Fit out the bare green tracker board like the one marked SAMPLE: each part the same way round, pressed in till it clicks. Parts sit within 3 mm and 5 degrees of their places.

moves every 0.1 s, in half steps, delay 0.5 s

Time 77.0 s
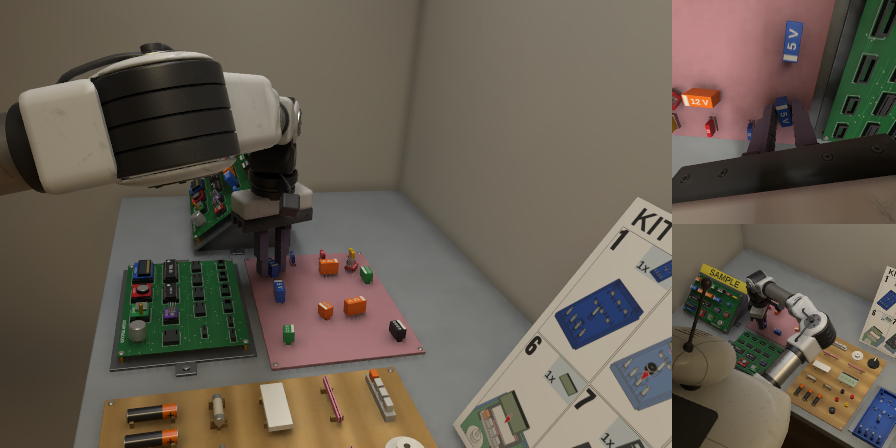C524 R481608437501600499417501445012e468529350

R494476498500484500500
R488456497500466500500
R477456497500436500500
R469474496500412500500
R467490497499400502500
R465496496499398502500
R465500496500396500500
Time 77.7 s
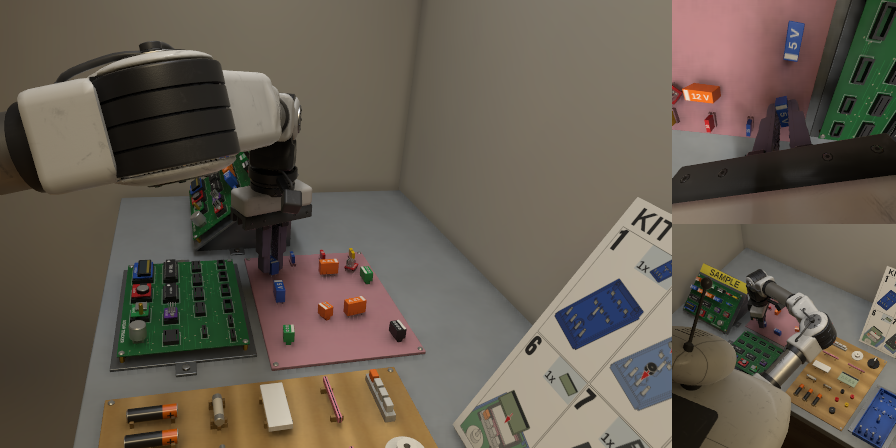C524 R480603437501600500423501436012e468527349

R465500496502396501500
R465500496499398502500
R465500496500398500500
R465500496500396500500
R465500496500396500500
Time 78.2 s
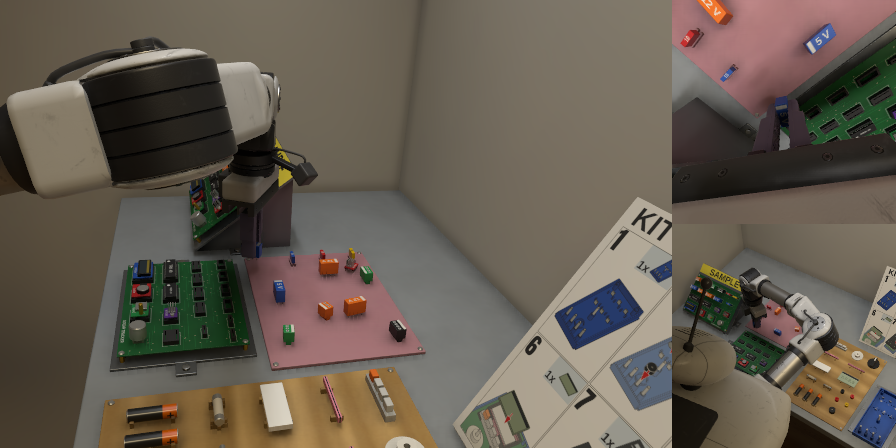C524 R472600436501600500497500400012e468528346

R465500496500396500500
R466500494500398500500
R466502494499398502500e505524498
R466504494499402502500
R475508498500424500500
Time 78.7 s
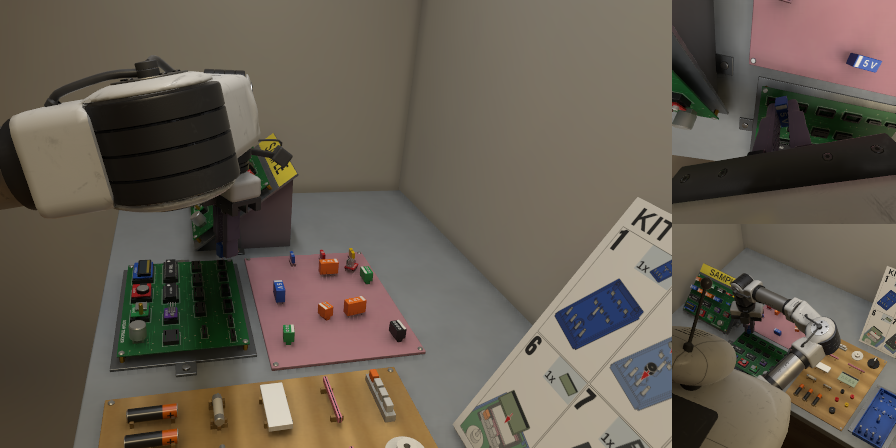C524 R463600435501600500577500436012e469532345

R483508499502452501500
R492512503500478500500
R496514505
hold
hold
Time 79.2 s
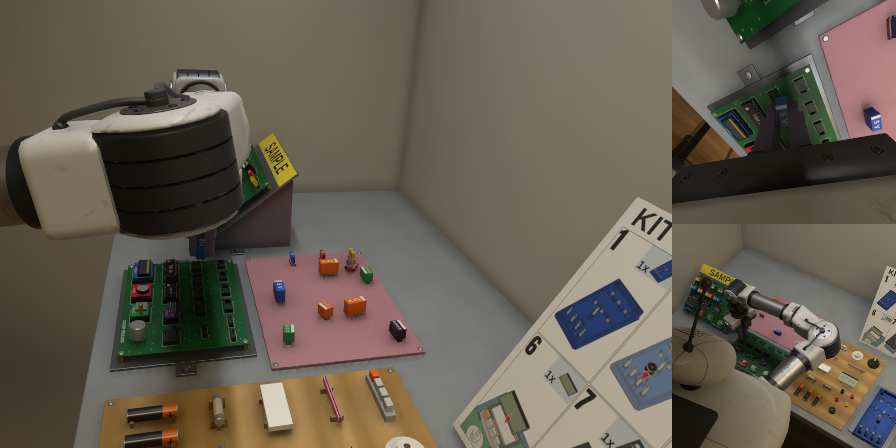C524 R454601434500600500599499515012e470536345

hold
hold
hold
R499514502
R499526502502498501500
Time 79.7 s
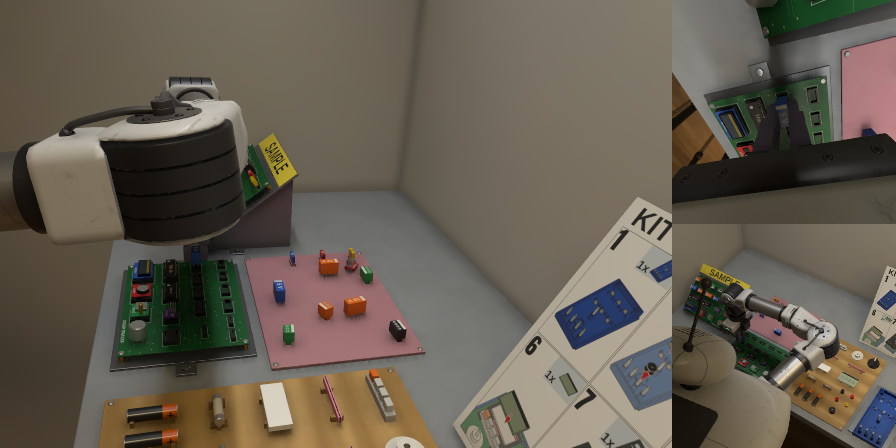C524 R453603434500600500597499524012e470538346

R500528500
R500532500
R500532500
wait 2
R500516500
R500508500
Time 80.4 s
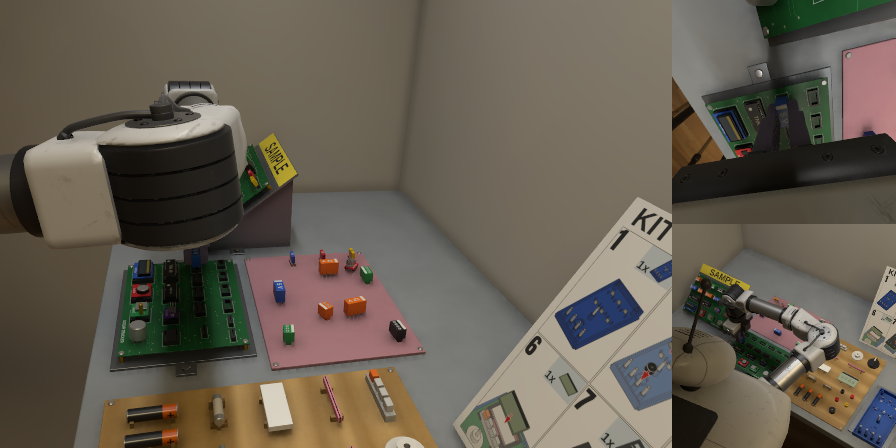C524 R453605435501600502597499525012e470539345

R500502500
R500498500
hold
hold
R500496500498500499510
R500496500498500499506
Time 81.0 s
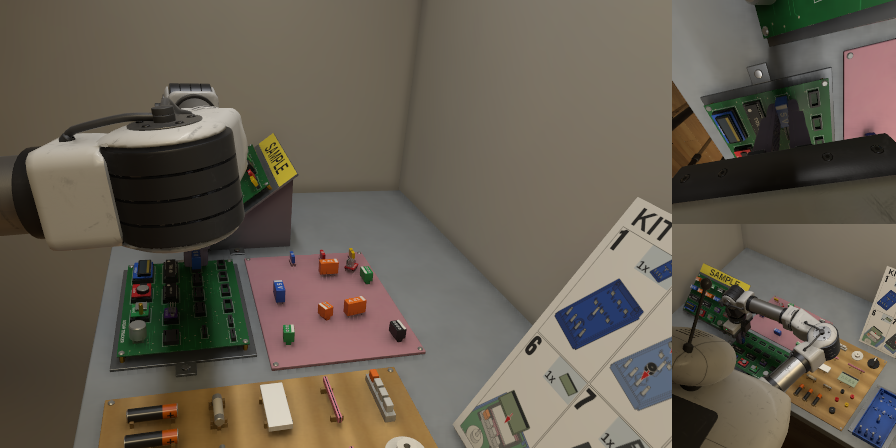C524 R453605435500600501597499525012e470539345

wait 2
R500488500
R502464501
R510454502500508500500
R525468502500522500500
R550488506500546500500
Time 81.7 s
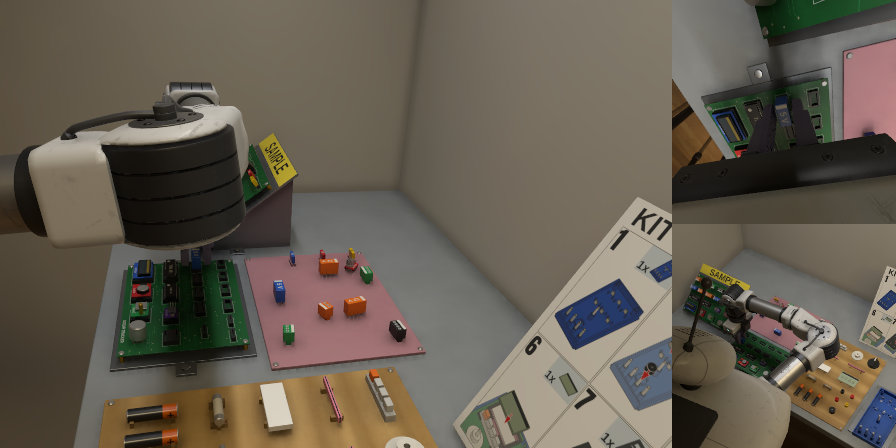C524 R453604435500600501597499525018e470538346

R579496509500570500503
R597498513500588500500
R603500513500594500500
R603502513500594500500
R605502514500594500500
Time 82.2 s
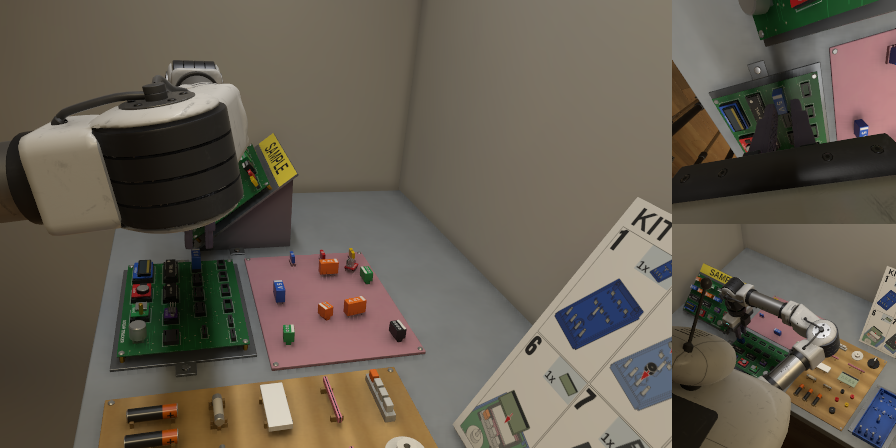C524 R456597435500600501599500515018e469535345

R605502514501594498500
R603508513501594498500
R589518511501580498500
R562532507500554500500
R533530505501530498500
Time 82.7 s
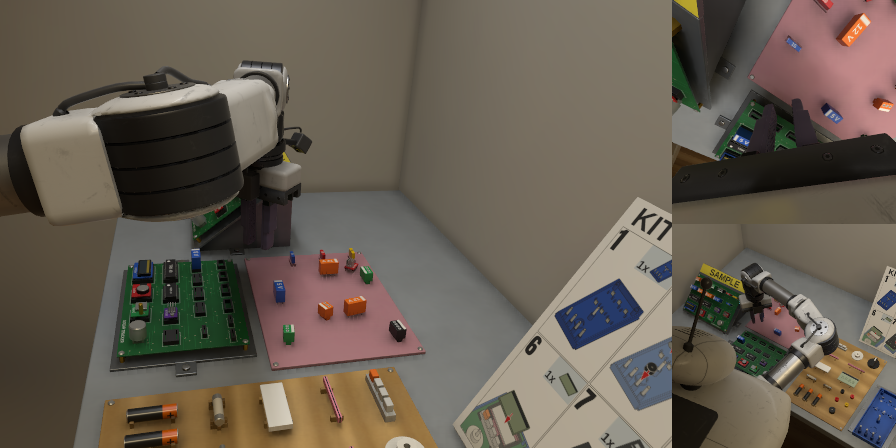C524 R481597438500600500581500441021e469534349

R513518501
R502504501
hold
hold
hold
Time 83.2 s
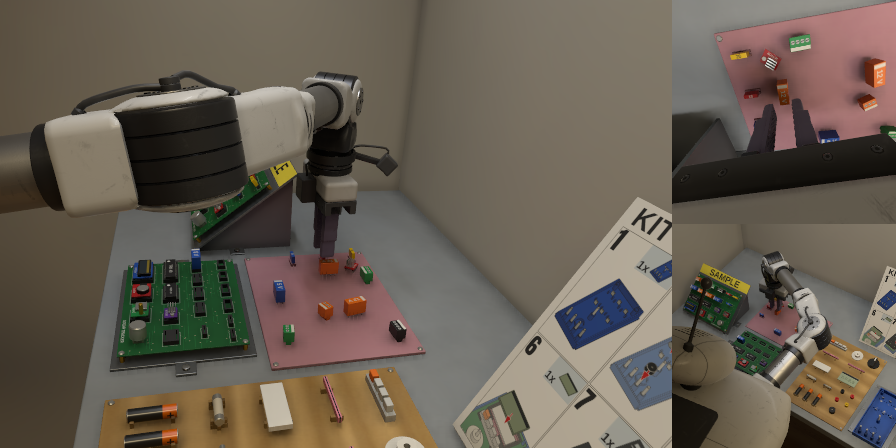C524 R502601440500600501528501404021e469537356

R499510502
R497518503500502500500
R497524501
R500522500
R500516500
R500510500
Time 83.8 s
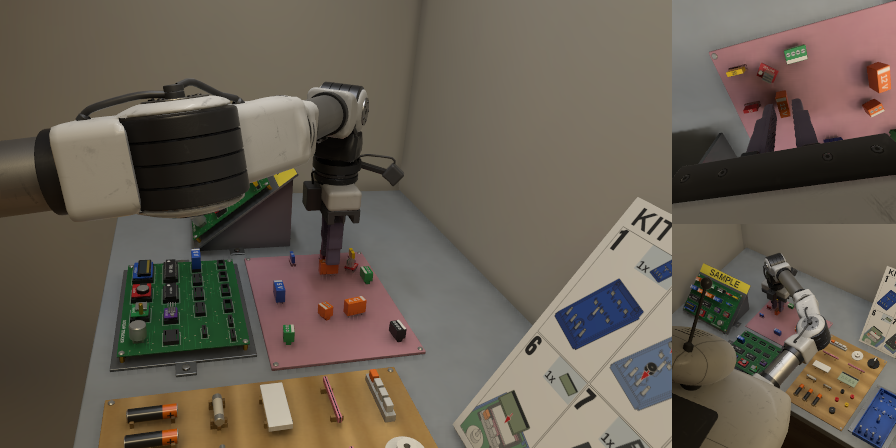C524 R503603440501600501525501403021e470537356

hold
hold
R500500500500500500479
hold
hold
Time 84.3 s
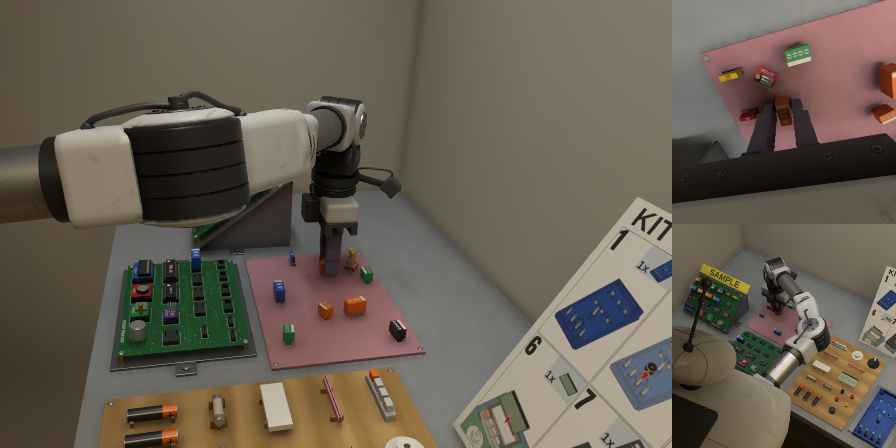C524 R503607440501600501524501403021e470540356

hold
hold
hold
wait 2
R500470500
R498444499500498500500
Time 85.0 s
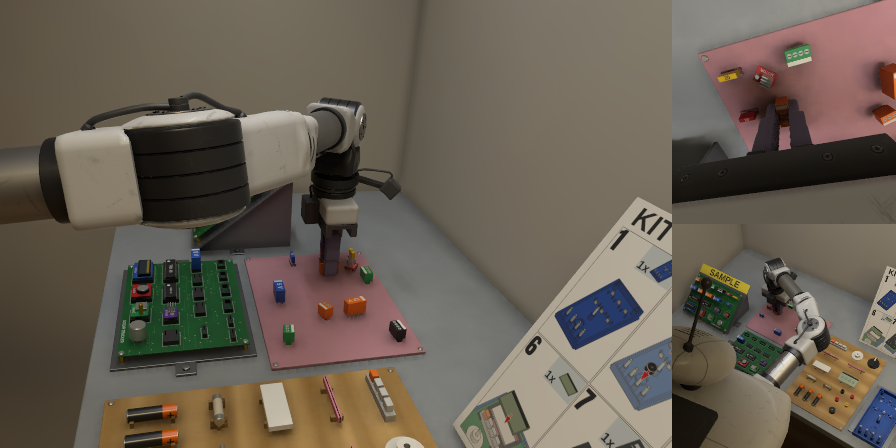C524 R503608440501600501524501403012e470540356

R484438496500486500500
R467456490499468502500
R441472481498442499500
R416484473500420500500
R402494470500408500500e501498446
R401498467499404502500e502506455
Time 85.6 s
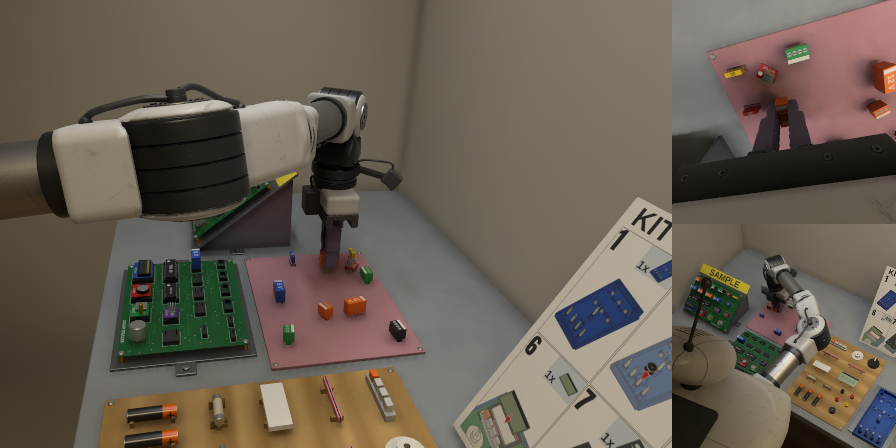C524 R503600440501600501525501403012e469536355

R400500469499404502500
R400500469499404502500
R398502468499406502500
R405504469499410502500
R428506476499430502500
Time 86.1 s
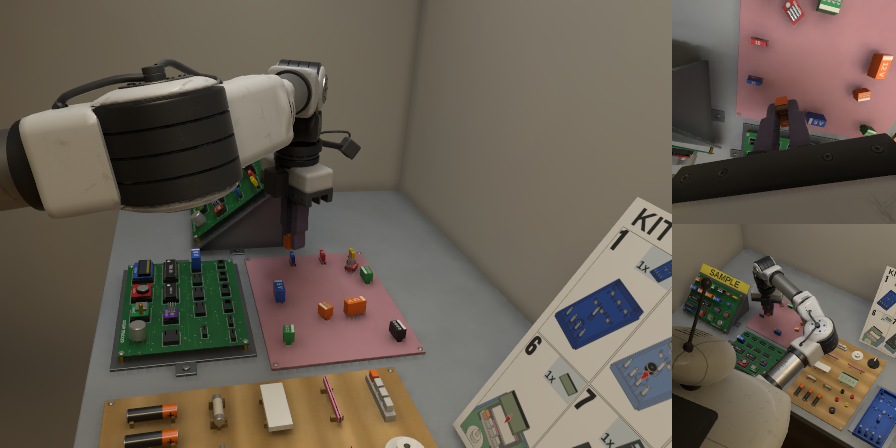C524 R484595435501600501576500436012e469533344

R456510486499456502500
R478524495499480502500
R492538499
R499534497
R502522494
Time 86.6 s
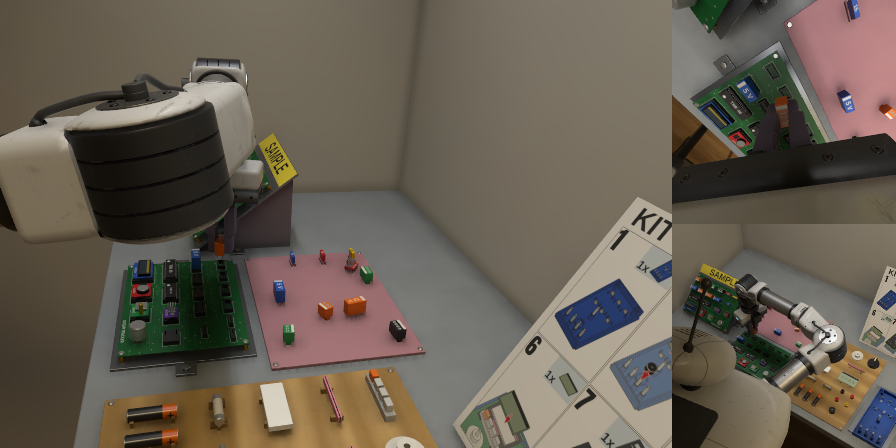C524 R459596427501600501599499512012e469534336

R502510494
hold
hold
hold
hold
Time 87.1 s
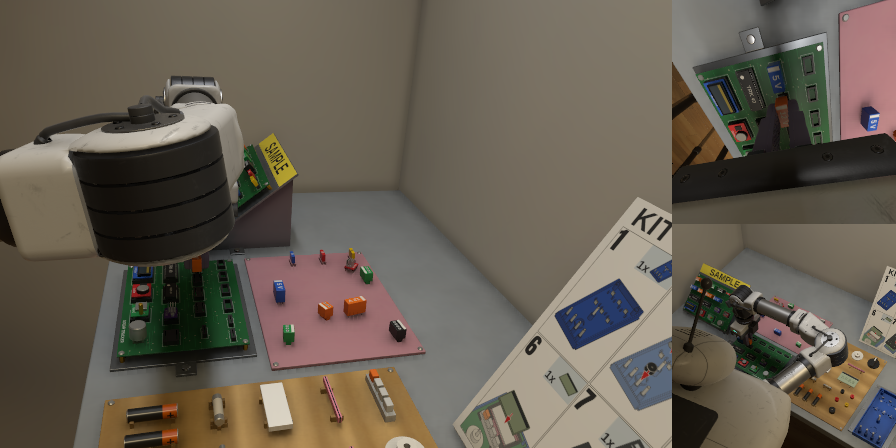C524 R455602426500600500597500525012e469538336

R500512500
R501524498
R501528498
R500532500
hold
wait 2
